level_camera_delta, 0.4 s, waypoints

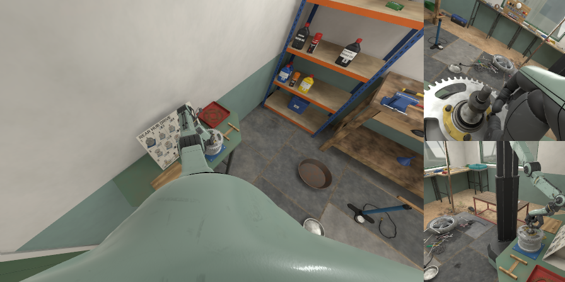R -29 850 519, 16 99 3, 64 -8 -77, 0, tips 22 42 128, 25 70 131, 8 54 76, -13 52 67. Base. Head -3 58. Camera 992, 0 85 53, 100 0 0

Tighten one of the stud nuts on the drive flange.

R501497500501470500505t500496500i499505500m500499505r500498504 B500500500
